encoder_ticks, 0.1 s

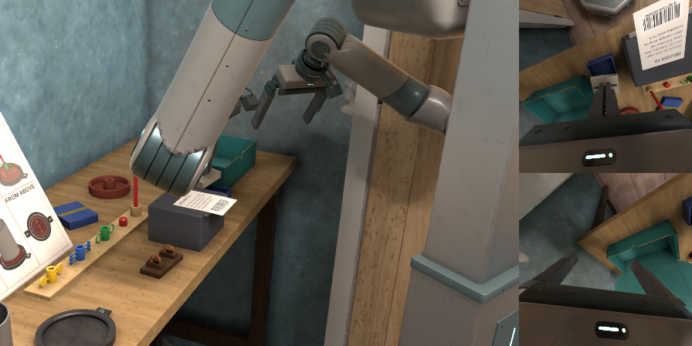R joints 5 12 -37 124 -14 -98 47, 505 -133 150, 55 -12 -83, 21 98 0, 128. L joints 15 20 -45 115 16 -101 68, 474 111 91, 23 -1 -97, -31 95 -9, 3. Torso joints 931. Base. Camera -508 824 575, 69 -61 -37, -64 -76 6
2103,2184,1630,3454,1889,937,2580,128,2223,2276,1538,3357,2233,901,2824,3,931,0,0,2048

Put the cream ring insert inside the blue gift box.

2103,2184,1630,3454,1889,937,2580,128,2188,2237,1548,3369,2163,879,2922,3,931,0,0,2048
